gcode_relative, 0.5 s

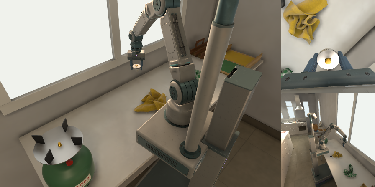R 504 -179 997, 1 -1 -100, 79 61 0, 53. Base. Camera -226 645 1650, 51 -60 -62, -77 -64 -1

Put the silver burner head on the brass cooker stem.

G91 G1 X-12.6 Y116.1 Z38.2 A-0.1 B-0.1 C17.1 S40.0
